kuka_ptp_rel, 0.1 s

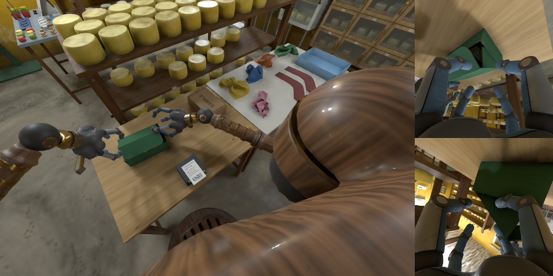R joints 80 40 -103 111 70 -34 -98, 693 -91 136, 58 74 -36, -62 68 40, 80, tips 0 -50 179, 49 0 179, 0 50 179, -50 0 179. L joints 60 66 -91 123 63 -76 -20, 641 146 196, 31 -33 -89, -9 92 -38, 80, tips 0 50 179, 49 0 179, 0 -50 179, -50 0 179. Torso joints 373. Base. Camera 95 -37 814, 46 -29 -84, -53 -85 0

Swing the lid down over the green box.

R: PTP_REL {A1 0.05, A2 0.00, A3 -0.03, A4 0.07, A5 -0.05, A6 -0.01, A7 0.04}
R: GRIP(78.4)
L: PTP_REL {A1 -3.29, A2 0.71, A3 0.62, A4 -1.76, A5 1.24, A6 -3.13, A7 4.10}
